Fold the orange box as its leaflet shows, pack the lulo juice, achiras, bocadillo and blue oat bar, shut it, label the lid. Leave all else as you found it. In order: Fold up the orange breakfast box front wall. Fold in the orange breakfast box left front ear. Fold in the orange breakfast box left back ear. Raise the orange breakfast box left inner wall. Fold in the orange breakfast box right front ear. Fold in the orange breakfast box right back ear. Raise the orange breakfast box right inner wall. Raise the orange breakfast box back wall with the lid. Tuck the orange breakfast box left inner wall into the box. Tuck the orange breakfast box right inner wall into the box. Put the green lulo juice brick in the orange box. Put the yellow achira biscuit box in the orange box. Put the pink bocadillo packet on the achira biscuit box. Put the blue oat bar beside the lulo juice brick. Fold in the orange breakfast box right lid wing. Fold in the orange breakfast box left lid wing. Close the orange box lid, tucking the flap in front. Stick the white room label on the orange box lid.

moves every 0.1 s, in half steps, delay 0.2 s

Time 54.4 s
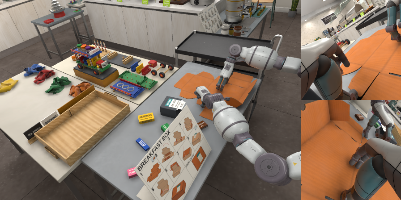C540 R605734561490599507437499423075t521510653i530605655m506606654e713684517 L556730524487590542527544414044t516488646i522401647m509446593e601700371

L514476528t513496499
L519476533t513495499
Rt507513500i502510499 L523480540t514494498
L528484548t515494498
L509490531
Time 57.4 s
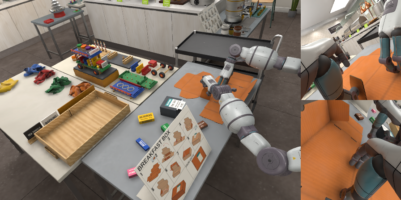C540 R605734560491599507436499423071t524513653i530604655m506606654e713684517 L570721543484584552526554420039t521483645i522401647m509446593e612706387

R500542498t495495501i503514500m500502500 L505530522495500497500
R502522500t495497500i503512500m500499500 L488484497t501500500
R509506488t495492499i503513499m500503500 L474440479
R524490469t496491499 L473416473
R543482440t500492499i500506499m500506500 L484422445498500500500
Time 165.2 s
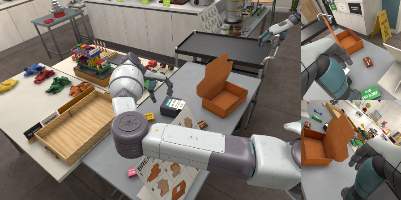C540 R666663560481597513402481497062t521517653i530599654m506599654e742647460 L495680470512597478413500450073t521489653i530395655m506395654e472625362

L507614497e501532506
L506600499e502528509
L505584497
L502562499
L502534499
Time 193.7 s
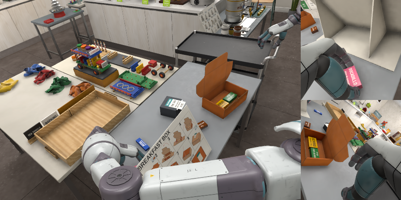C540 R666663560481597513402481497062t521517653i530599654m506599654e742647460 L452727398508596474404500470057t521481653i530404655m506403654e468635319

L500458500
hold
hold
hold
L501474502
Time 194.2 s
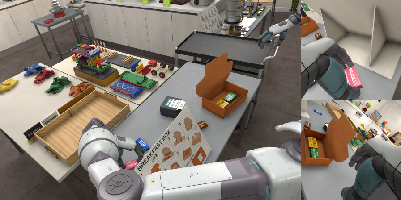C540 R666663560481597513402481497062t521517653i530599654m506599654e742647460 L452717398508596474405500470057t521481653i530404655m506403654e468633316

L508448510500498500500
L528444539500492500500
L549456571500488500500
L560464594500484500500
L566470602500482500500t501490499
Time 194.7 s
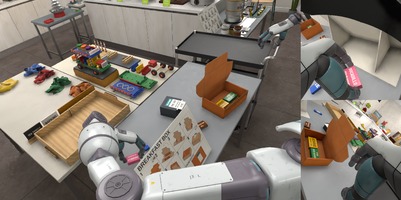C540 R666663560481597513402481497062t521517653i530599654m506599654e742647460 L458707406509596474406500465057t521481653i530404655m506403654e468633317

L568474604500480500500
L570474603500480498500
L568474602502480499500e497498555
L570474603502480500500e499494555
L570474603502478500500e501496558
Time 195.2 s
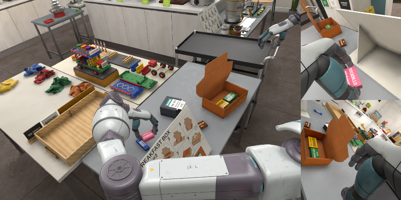C540 R666663560481597513402481497062t521517653i530599654m506599654e742647460 L477699434514596475414499449057t521481653i530404655m506403654e467634331

L571476601502478500500e502500560
L576476598502478500500e504496554
L581478593502474500500e505494550
L589480587502470499500e505494540
L597480576502468499500
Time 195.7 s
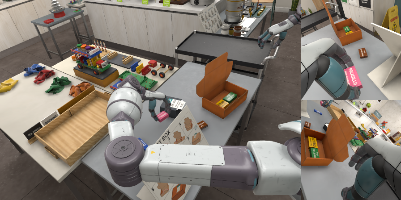C540 R666664560481597513402481497062t521517653i530599654m506599654e742647460 L497693461518596478426499433057t521481653i530404655m506403654e468632347

L607488562502464500500
L613490551504458501500
L616496538504456501500e502488511
L617500526502456500500e503482515
L610502522502456500500
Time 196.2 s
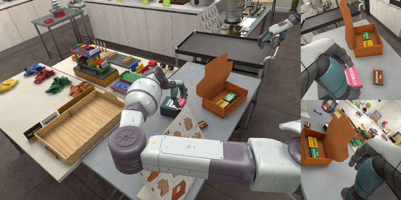C540 R666663560481597513402481497062t521517653i530599654m506599654e742647460 L527689477524596486454499411057t521481653i530404655m506403654e470631354

L601506524504458501500
L594512526502458500500
L589516531502458500500e515510557
L584518536502458500500e519536566
L584526544502452500500e531544587
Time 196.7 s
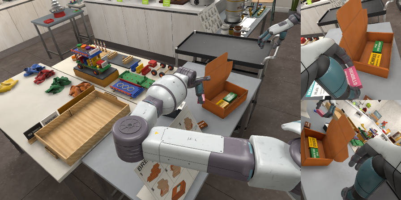C540 R666663560481597513402481497062t521517653i530599654m506599654e742647460 L554691484527596497492499400057t522481653i530404655m506403654e472629365

L588536554502446500500e541538606
L592536565502442500500e558530627
L592542571501440502500
L586550572501442504500
L570568560501450504500e591546618
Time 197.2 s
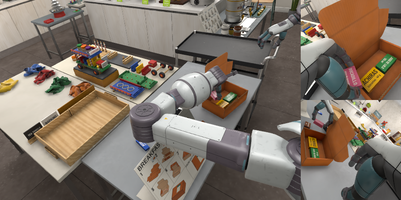C540 R666663560481597513402481497062t521517653i530599654m506599654e742647460 L578699500526596511541499409057t522481653i530404655m506403654e486639395

L548582542501464502500e571546581
L522592520501482502500e539548536
L503588503e517546508
L497568497e508534500
L497544497t501495500i500503500m500502500e503522497
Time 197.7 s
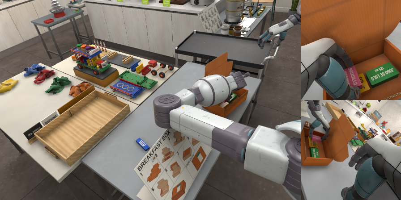C540 R666663560481597513402481497062t521517653i530599654m506599654e742647460 L589720510521596517563500423057t522481653i530404655m506403654e502651412

Lt500499500i500501500m500501500e500510498
L500506500t500501500i500499500m500499500
L500504500
Lt500501500i500499500m500499500
Lt500501500i500499500m500499500
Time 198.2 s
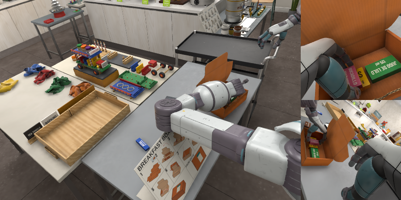C540 R666663560481597513402481497062t521517653i530599654m506599654e742647460 L589726510521596517563500423060t522483653i530402655m506402654e502654412

Lt500504500i500495500m500495500
Lt500507500i500493500m500493500
hold
Lt500503500m500497500
hold
hold
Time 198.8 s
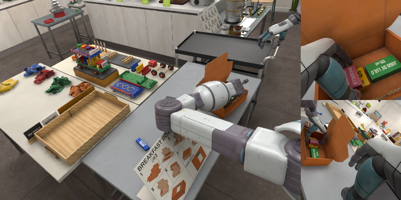C540 R666663560481597513402481497062t521517653i530599654m506599654e742647460 L589726510521596517563500423075t521490653i530395655m506395654e502654412

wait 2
L500470500t500499500
L498438500i500501500m500501500e490468498
L493408494500504500500t500499500e481450492
L483400484500514500500t500498500m500502500e469442476
L454422460500534502500t500496500i500501500m500501500
L422454437499554504500t500498500m500501500
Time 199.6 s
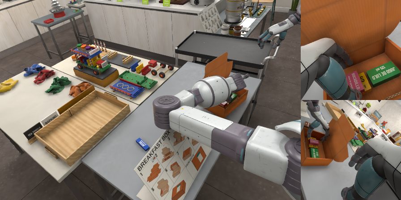C540 R666663560481597513402481497062t521517653i530599654m506599654e742647460 L588711509521596517562501421073t521489653i530395655m506395654e498645410

L401476421499564504500t500498500i500502500m500501500e401464351
L396482418500568502500i500501500e412464342
L398486427500562500500t500498500i500501500e434470355
L397492441500554500500t499500500e453472376
L396496453498548501500t500499500i500501500e468464400
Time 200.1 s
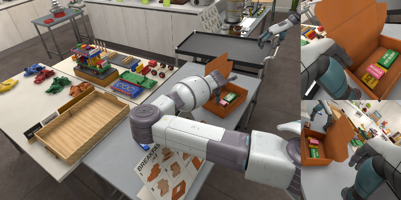C540 R666663560481597513402481497062t521517653i530599654m506599654e742647460 L565701490523597506514502401068t522486653i530397655m506397655e475636374

L392498462498542501500t500495500i500503500m500502500e477474414
L388500470500538500500t500499500i500502500e484494428
L381506472500534500500t500501500e489504442
L374506475500532502500t500501500i500501500m500502500
L373506474498532501500
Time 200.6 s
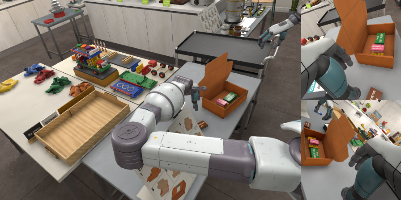C540 R666663560481597513402481497062t521517653i530599654m506599654e742647460 L537700479521598497473503404064t522483653i530399655m506399655e469631352

L372510470498532501500t500499500i500502500m500502500
L371510463500530502500t500497500i500502500
L373510456500528502500t500493500i500504500m500502500e497502477
L377512448500528502500t500499500i500501500m500501500e498498483
L379510445499526504500t500497500i500503500m500503500e499500487
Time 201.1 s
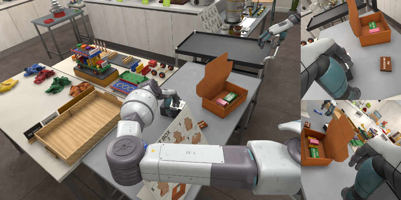C540 R666663560481597513402481497062t521517653i530599654m506599654e742647460 L502702470517598492447502415061t522482653i530401655m506401655e468634343

L383512440497526503500t500502500i500500499m500501500e499502485
L384514436497524503500t500501500i500501500e499502496
L388520437497524503500i500499500
L402522446497520503500t500499500i500500501m500501500
L437544463498514501500t500499500
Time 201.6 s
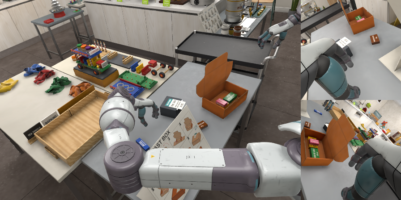C540 R666663560481597513402481497062t521517653i530599654m506599654e742647460 L470705455513598489428502430057t521481653i530404654m506403655e468634339

L469550482i500501500
L491536496497502503500
hold
hold
hold
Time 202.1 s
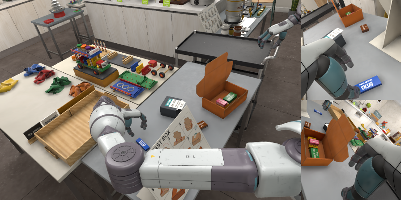C540 R666663560481597513402481497062t521517653i530599654m506599654e742647460 L458714448511599487422500437056t522480653i530404655m506404655e468637342

hold
hold
Le500492502
hold
Le499486506
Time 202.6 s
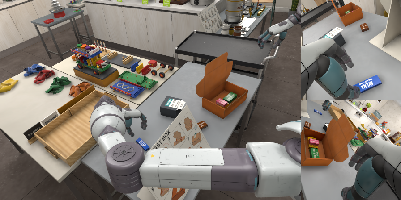C540 R666663560481597513402481497062t521517653i530599654m506599654e742647460 L458714448511599487422500437055t522480653i530404655m506404655e468636342

Le499484506
Le499484506
Le501480502
hold
Le501482504
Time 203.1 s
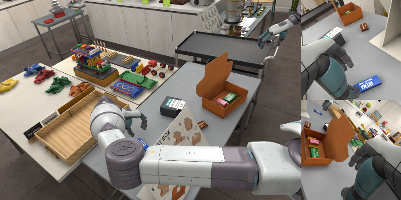C540 R666663560481597513402481497062t521517653i530599654m506599654e742647460 L458713448511599487422500437055t522480653i530404655m506404655e468632343

hold
Le499488504
hold
hold
hold
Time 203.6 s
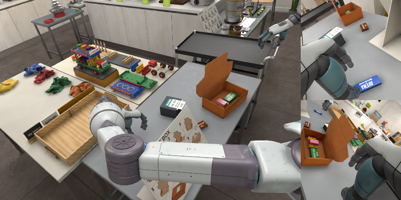C540 R666664560481597513402481497062t521517653i530599654m506599654e742648460 L458714448511599487422500437055t522480653i530404655m506404655e468629344

hold
hold
L506520491
L513542480
L515558473500498500500
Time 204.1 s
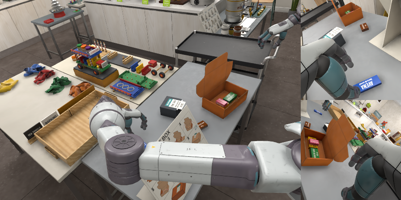C540 R666663560481597513402481497062t521517653i530599654m506599654e742647460 L458715448510599487422500437055t522480653i530404655m506404655e468629343

L514562475t500499500i500502500m500502500
L510556482m500501500
L508546492t500495500i500504500m500502500
L502538499t500498500m500503500
L500530500i500501500m500501500
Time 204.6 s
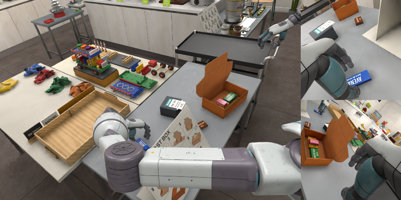C540 R666663560481597513402481497062t521517653i530599654m506599654e742647460 L461730442511599487423500436052t522479653i530407655m506405655e468633341

L500516500t500496500i500503500m500502500
L500506500t500499500i500501500
Li500501500
Lt500496499i500504499m500502499
Lt500492499i500506499m500503499
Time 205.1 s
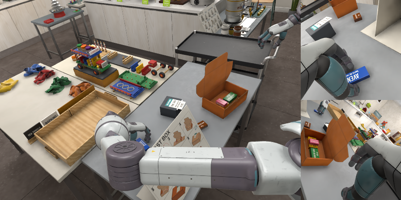C540 R666663560481597513402481497062t521517653i530599654m506599654e742647460 L462734442511599487423500436046t522476653i530410655m506408654e468634342

Lt500491499i500506499m500503500
Li500504499m500503500
Lt500495500i500504500m500504500
Lt500496500i500503500
Lt500496499i500504500m500503500
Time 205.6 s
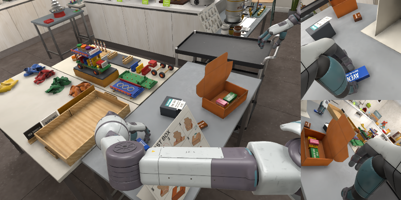C540 R666663560481597513402481497062t521517653i530599654m506599654e742647460 L461734442511599487423500436031t522466652i530417653m506413654e468634342

Lt500495499i500505499m500503500
Lm500503500
Li500505499
Lt501495499m500502500
Lt501494499
Li500505499
Lm500502500
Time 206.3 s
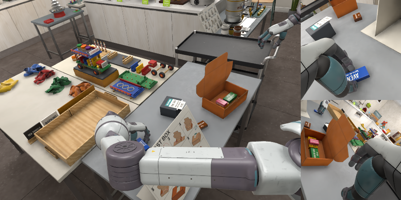C540 R666663560481597513402481497062t521517653i530599654m506599654e742647460 L461734442511599487423500436026t522465652i530419654m506418654e468634342

Li500506499
L500496500t501493499
L500470500
L500442500
L502428500t501492498i499506499m500503499
L500434498
L500460500
L500486502
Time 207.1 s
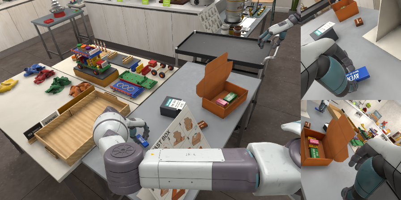C540 R666663560481597513402481497062t521517653i530599654m506599654e742647460 L461722442510599487423500436025t522465653i530419654m506418654e467632337

hold
hold
L502476500
L509450506500498500500
L537440527500494500500e500484498
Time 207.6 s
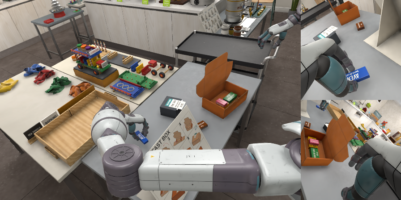C540 R666663560481597513402481497062t521517653i530599654m506599654e742648460 L461718442511599487423500436025t522465653i529419655m506418654e467632336

L566446551500492500500e499478512
L584454569500490500500
L592462573498488500500
L595460578500486498500
L596464572500486498500
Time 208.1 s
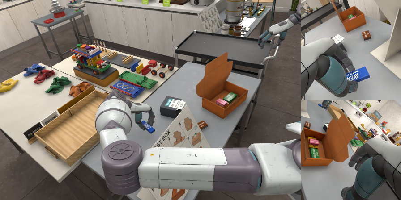C540 R666664560481597513402481497062t521517653i530599654m506599654e742647460 L476704454511599487428499431025t522465653i529420655m506418654e468627340

L601468567502484500500e504484542
L607472562502482500500e505478538
L610476557502480500500e506478536
L614484549502478500500e506480534
L618490540502474499500e505480532
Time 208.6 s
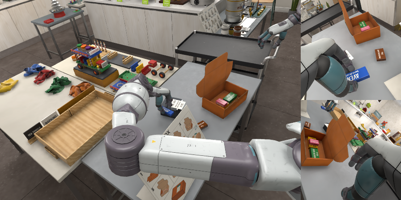C540 R666663560481597513402481497062t521517653i530599654m506599654e742647460 L504695472513598489439499421025t522465653i529420655m506418654e469622351

L622494531502470499500e511474533
L622502525502468500500e512468538
L618506522502468500500e516466547
L611508524502468500500e518480556
L604510531502466500500e518506564
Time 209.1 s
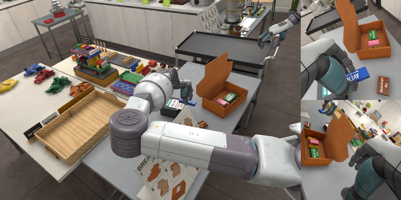C540 R666663560481597513402481497062t521517653i530599654m506599654e742647460 L537693482515599493461499408025t522465653i529420655m506418654e473614362

Re502498499 L602516538500462498500e519534574
Re502496500 L602518549500458498500e530536591
L604522557502454500500
L603520569503452503500
L601524575501450502500e579508634
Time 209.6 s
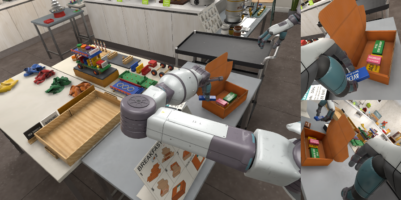C540 R666663560481597513402481497062t521517653i530599654m506599654e742646460 L565696492518598498496499400025t522465653i529420655m506418654e481619385

L598524581501448502500e595512637
L596524582501446502500i500507498e608518634
L594528580501446502500e620520627
L590530579501450502500e625520614
L580544568501456502500e621532596
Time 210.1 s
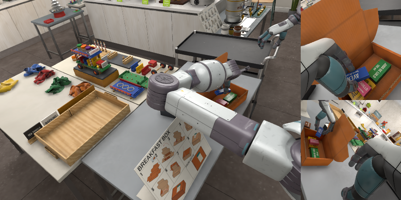C540 R666664560481597513402481497062t521517653i530599654m506599654e742647460 L592703513516598507542499409025t522465653i529420654m506418654e507623420

L556568548501468502500e595546568
L525584524501484502500e555550536
L501586504e523548514
L493570496e509540504
L496542499t501496499i500504499m500501500e504524501
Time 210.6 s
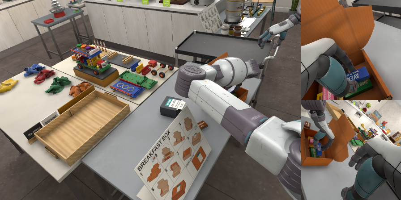C540 R667663560481597513402481497062t521517653i530599654m506599654e742647460 L608718526513599511566500424025t522465653i530420654m506418654e528634435

L500520500t500499500i500501500m500501500
Lt500501500i500499500m500499500
hold
Lt500501500i500499500m500498500
Lt500501500i500499500
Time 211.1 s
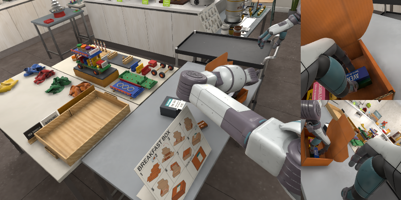C540 R666663560481597513402481497062t521517653i530599654m506599654e742646460 L608726526513598512566500425028t521467653i530419655m506418654e529637436

Lt500504500i500495500m500494500
Lt500507500i500493500m500491501
Lt500505500m500491501
L498502500m500492501
Lm500498500
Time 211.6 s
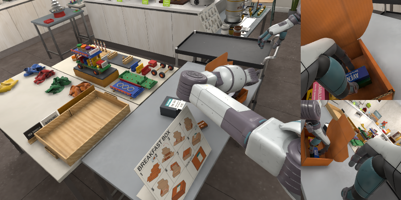C540 R666663560481597513402481497062t521517653i530599654m506599654e742646460 L608726526513598512566500425039t521472653i530413655m506413654e529637436

Lm500502500
hold
Lm500502500
hold
hold
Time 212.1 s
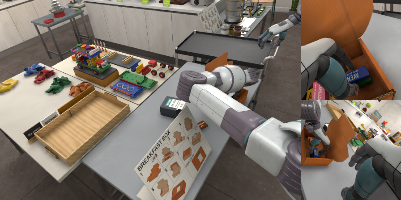C540 R666663560481597513402481497062t521517653i530599654m506599654e742646460 L607726526513598512566500425042t521473653i530411655m506410654e529637435

R475498486502490500500 L500474500t500501500i500499500
R447494471502476500500 L500442500i500498500m500499500
R418490456504464501500 L497414497500502500500e485450492
R400486446506458501500 L490402489500506500500t500502500m500498500e473438483
R387486438506452499500 L472400469503522503500i500499500e445436462
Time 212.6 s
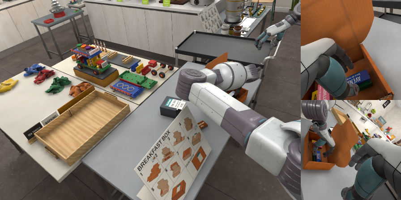C540 R656662555478597512404481481062t521517653i530599654m506599654e737647462 L607715525513598512565500424044t521474653i530409655m506410654e527631435

R384484436504450499500t500499500i500501500 L453410446507538506500i500499500e413442434
R380484435504448499500 L438418432509550506500i500499500m500499500e392450409
R379482437506448501500 L433422425509554506500t500502501i500498500m500499500e386458391
R385486438506450501500 L432424422508556508500m500499500e391462380
R396488443504454501500 L434426423506556508500m500499500
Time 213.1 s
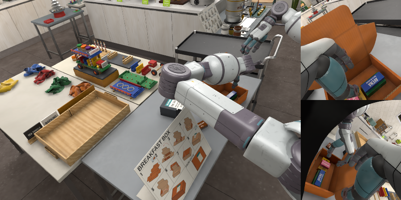C540 R624658538474596507423483438063t521516653i530600654m506599654e716645469 L595691511512598514535509407048t521476653i530408655m506408654e503616416

R414490453502462500500 L436426423507556506500i500499500m500499500
R436492466502472500500 L436424423509556506500t501501500m500499500
R465496482502486499500 L436424423509556506500i500499500m500498500e432480361
R489498493 L437426426507554506500m500499500e447480368
R502498500500500500500 L442430431507550506500t500502500i500498500m500498500
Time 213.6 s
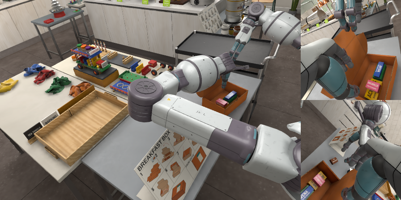C540 R603656527473596502445486417063t521516653i530600654m506599654e696643471 L577671491511598517483519403052t521478654i530406655m506406655e480610380

L445434436507548506500i500499500m500499500
L444442442505548505500i500498500m500498500
L444444450505546503500i500499500m500499500
R500500500 L443446454505546503500e484544445
L439454461507550506500t500502500i500499500m500499500e488552464
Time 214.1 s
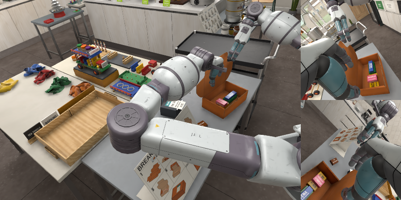C540 R604655527472596502445486417063t521516653i530600654m506599654e696642471 L562653474513597520442523422056t521480654i530404655m506404655e471612353

L433462472506556508500t500500499i500501500m500501500e493536484
L427472495508560508500t500502500i500498500m500498500
L423488521508562508500t500500499i500499500m500501500
L423510550508564508500t500503500i500497500m500497500
L425530575508562508500t500501500i500500499m500500499
